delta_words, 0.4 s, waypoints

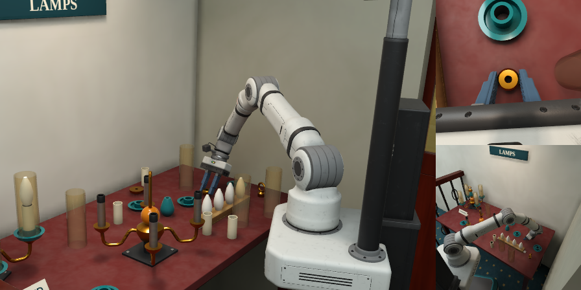R -11 786 1901, -32 86 -38, -76 0 65, 33. Camera 809, 1 30 95, 100 -4 0

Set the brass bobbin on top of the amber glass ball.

R left 37 up 103 near 102 cw 3 close 4
